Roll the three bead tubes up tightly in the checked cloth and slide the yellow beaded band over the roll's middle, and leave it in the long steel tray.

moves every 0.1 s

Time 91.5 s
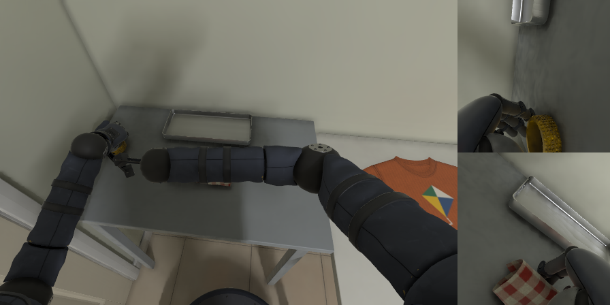C552 R466645342500600501514499599016t516530624i523559625m507561625r490541560l479540554e543592311 L406643367441577526460500408051t519477627i525408627m502415630r487409621l472408608e408623258

Rt500498500i500499500r500499504l500499504
hold
R500503499
Ri500499500m500499500r500500502l501500501
hold
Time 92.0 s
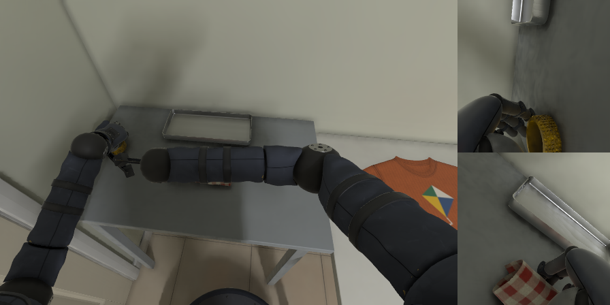C552 R466645342500600501514499599016t515528624i523559625m507560625r490540565l479539558e543592311 L406643367442577526460500408051t519477627i525408627m502415630r487409621l472408608e408623258

R500504499
hold
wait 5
L501491504500500499500
L503483507499501497500
L503483508499501491500
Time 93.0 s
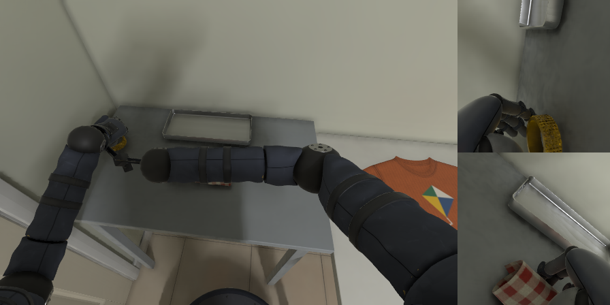C552 R466645342500600501514499599016t515528624i523559625m507559625r490540565l479539559e543592311 L407639369445579526459501409051t520477628i525408627m502416630r487409621l472408608e407622260

L502489507499501485500
L503492505499501483500
L505493503499501482500
L509495499499501482500
L510497496499501482500
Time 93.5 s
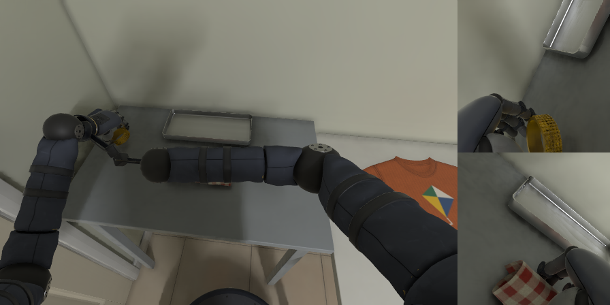C552 R466645342500600501514499599016t515528624i523559625m507559625r490540565l479539559e543592311 L411635370474593525459513409051t520477628i525408627m502416630r487409621l472408608e406620263

L509499494499501482500
L508500493499501482500
L509500490498501483500e505505493
L510501488498501483500
L511502487499501482500
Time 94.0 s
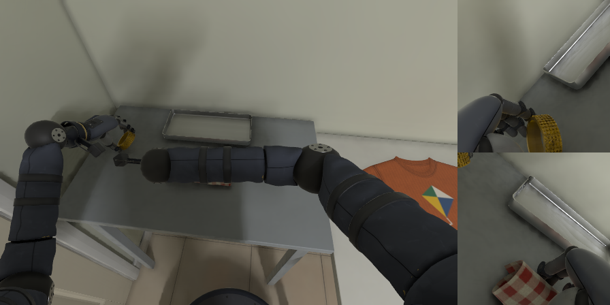C552 R466645342500600501514499599016t515528624i523559625m507559625r490540565l479539559e543592311 L418636364507597523464524410051t520477628i525408627m502416630r487409621l472408608e408623260

L512503486499501482500
L512503486499501482500
L512503486498501482500
L512503485498502483500
L513503485499502483500
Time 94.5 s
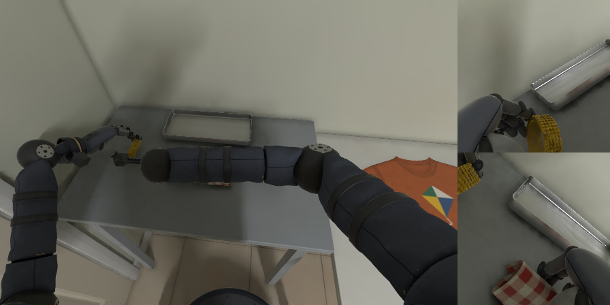C552 R466645342500600501514499599016t515528624i523559625m507559625r490540565l479539559e543592311 L426637356539590520471533410051t520477628i525408627m502416629r487409621l472408608e411627253

L513503485499501482500
L512503485498501482500
L512504486498501482500
L513504486499501482500
L513504485499501483500e517508490
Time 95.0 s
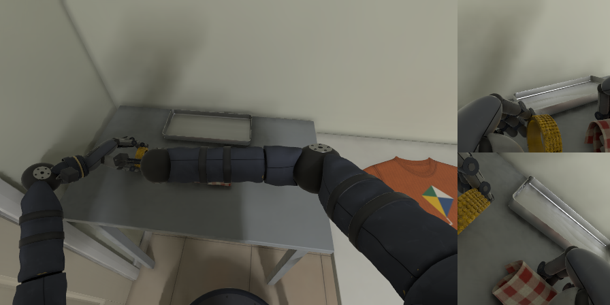C552 R466645342500600501514499599016t515528624i523559625m507559625r490540565l479539559e543592311 L434637348568571518482539410051t520477628i525408627m502416629r487409621l472408608e418631246

L512504486498501483500
L510503489499501486500
L507502493499501491500
L504501496499501495500
hold
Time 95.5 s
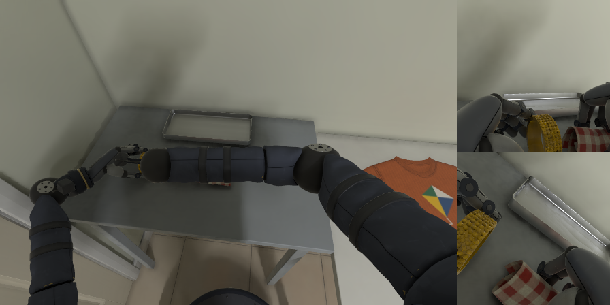C552 R466645342500600501514499599016t515528624i523559625m507559625r490540565l479539559e543592311 L439638343580558516488541409051t520477628i525408627m502416629r487409621l472408608e424633242

hold
hold
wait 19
R500502499t500504500i500497500m500498500 L504494501500500501500i499509501
R500501499t500510498i499494498m499495498r500501498l500500498 L509487501
Rt501517496i499491497m499492497r500500497 L515481501501500502500i499510501
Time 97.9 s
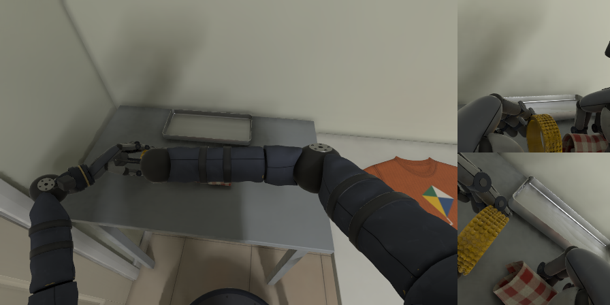C552 R466644341501600501514499599014t516529624i523558626m506558625r490540565l479539558e543592311 L440635343579559515488540409051t520477627i525407627m502415629r487409621l472408608e424633242

R500501499t501518495i498489497m499492497r500500497l500500497 L519478500501500502500
Rr500500497 L523482499
Rm500492497r500500497l501501498 L526489499500500501500i499509501e498500494
Rt502519494i498488496m500491496r500500497l501501498 L523495499e495499493
Rr500500497l500501498 L515499498e501501496
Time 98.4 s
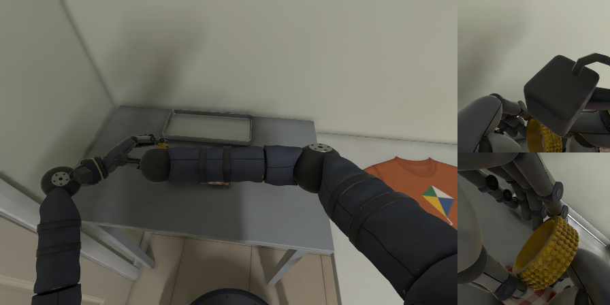C552 R466644341501600500514500599012t515530624i523557626m506556625r490540560l479540554e543592311 L453627343578561516487541410051t520476627i525406627m502415629r487409621l472408608e425633241

Rl500500498 L508500499
Rr500501498l500500498
Rt502520494l500501498 L500500500
Rr500501499
Rr499501499
Ri498488496
Rr500501499
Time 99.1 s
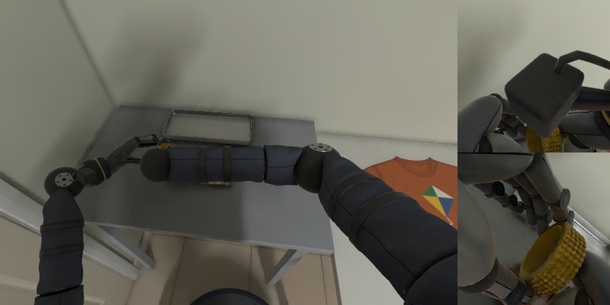C552 R466644341501600500514500599012t515529624i523557626m506556625r490542557l478542551e543592311 L454627343578561516487541410051t520476627i525406627m502415629r487409621l472408608e426634240

Rr500501499
Rm499491497
hold
hold
Rt502521494m500491496
hold
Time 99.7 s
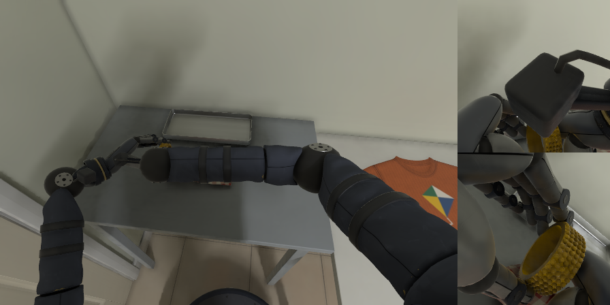C552 R466644341501600500514500599012t515529625i523556626m506556625r490542556l478542551e543592311 L454627343578561516487541410051t520476627i525406627m502415629r487409621l472408608e426634240

hold
Rt502522493i498488496m499491496
hold
hold
Rm499490496
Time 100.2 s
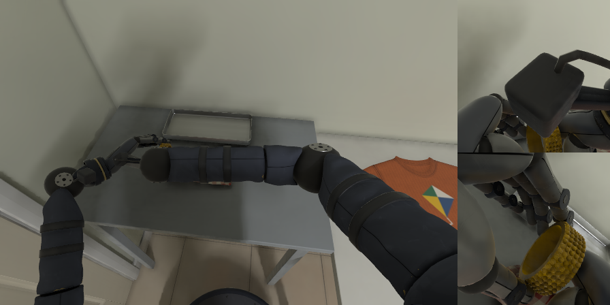C552 R466644341501600500514500599012t515529625i524556626m506555625r490542556l478542551e543592311 L454627343578561516487541410051t520476627i525406627m502415629r487409621l472408608e426634240

hold
hold
Ri498488495
hold
Rt502523493
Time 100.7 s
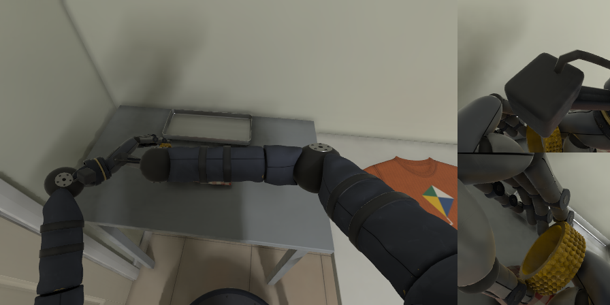C552 R466644341501600500514500599012t514528625i525555626m505555625r490542556l478542551e543592311 L454627343578561516487541410051t520476627i525406627m502415629r487409621l472408608e426634240

hold
hold
hold
hold
hold
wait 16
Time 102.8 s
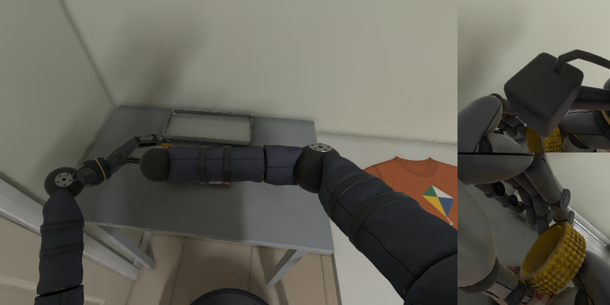C552 R466644341501600500514500599012t513528625i525555626m505555625r490542556l478542551e543592311 L454627343578561516487541410051t520476627i525406627m502415629r487409621l472408608e426634240

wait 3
L500502500
L500504500
L500506500
L500506500
L500506500
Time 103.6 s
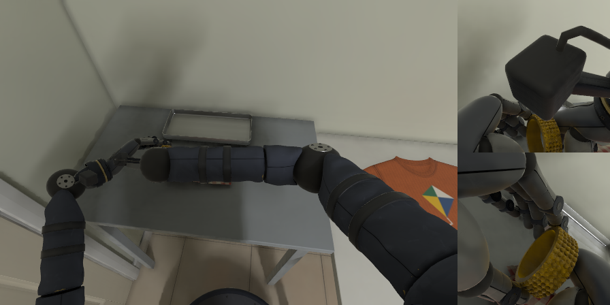C552 R466644341501600500514500599012t513528625i525555626m505555625r490542556l478542551e543592311 L454629343578561516487541410051t520476627i525406627m502415629r487409621l472408608e426634240

L500506500
R500501500 L500506500
L501506500
L501506500
L500506500
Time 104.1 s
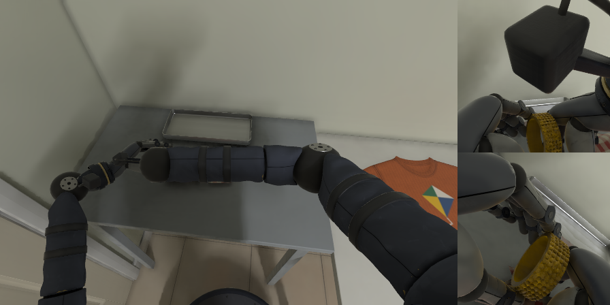C552 R466644341501600500514500599012t513527625i525554626m505555625r490542556l478542551e543592311 L455632343578561516487541410050t521475627i525405627m502415629r487409621l472408608e427634239

L500505500
hold
Rr500501500
hold
hold
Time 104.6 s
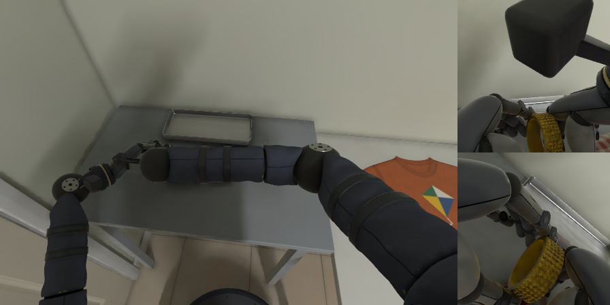C552 R466644341501600500514500599011t513528625i525553625m505555625r490543556l478542551e543592311 L455634343578561516487541410050t521476627i525405627m502415629r487409621l472408608e427634239

hold
hold
hold
L496493501
L491487502
L481491503
